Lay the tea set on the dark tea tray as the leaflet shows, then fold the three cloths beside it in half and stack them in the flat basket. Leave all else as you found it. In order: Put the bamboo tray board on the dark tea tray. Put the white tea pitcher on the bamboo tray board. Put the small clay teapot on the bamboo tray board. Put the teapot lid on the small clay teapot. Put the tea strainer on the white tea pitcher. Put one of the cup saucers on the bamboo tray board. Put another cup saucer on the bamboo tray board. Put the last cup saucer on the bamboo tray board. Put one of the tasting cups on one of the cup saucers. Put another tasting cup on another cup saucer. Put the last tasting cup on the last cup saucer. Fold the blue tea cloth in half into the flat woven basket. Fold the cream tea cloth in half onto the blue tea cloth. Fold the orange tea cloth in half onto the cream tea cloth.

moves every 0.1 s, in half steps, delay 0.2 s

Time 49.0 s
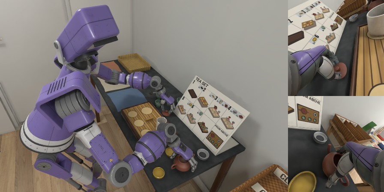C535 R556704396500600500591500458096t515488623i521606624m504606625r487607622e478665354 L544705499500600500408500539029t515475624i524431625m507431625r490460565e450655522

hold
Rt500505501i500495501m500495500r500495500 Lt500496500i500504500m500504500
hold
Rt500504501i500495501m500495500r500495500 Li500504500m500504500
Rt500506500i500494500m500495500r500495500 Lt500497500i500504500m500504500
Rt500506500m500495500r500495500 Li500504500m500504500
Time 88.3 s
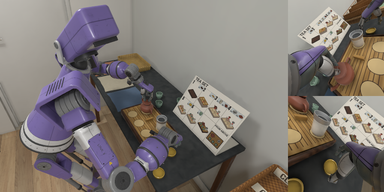C535 R543702416500600500561499579076t515501624i524592626m506593626r490540566e481654340 L509680495500600500401500514002t515465624i516440625m507455565r490458557e423648538

L500506500
L500506500
L500506500
L500506500
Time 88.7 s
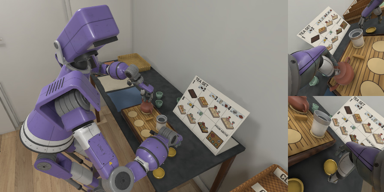C535 R543702416501600500561499579076t515501624i524592626m506593626r490540566e481654340 L509681495500600500401500514002t515465624i516440625m507455565r490458557e423648538

L500506500
L500506500
L500500500
hold
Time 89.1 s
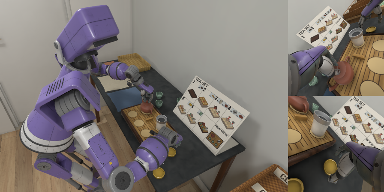C535 R543702416501600500561499579076t515501624i524592626m506593626r490540566e481654340 L509682495500600500401500514002t515465624i516440625m507455565r490458557e422649537

L500500500
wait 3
Lt500495499i501506498
Lt500498500i500502500
Lt500501500i500499500
hold
Lt500502500i500498500
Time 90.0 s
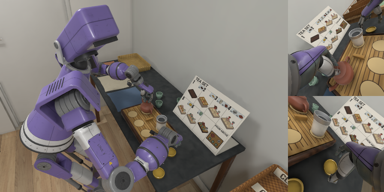C535 R543702416501600500561499579076t515501624i524592626m506593626r490540566e481654340 L509682495500600500401500514004t515466625i516439625m507455565r490458557e422649537

Lt500502500i500497500
Lt500506500i499494500m500500501r500500501
Lt500511500i499489500m500499503r500501505
Lt500516500i499485500m500501507
Lt500518500i500483500r500501506
Lt500519500i500482500m500501505r500501505
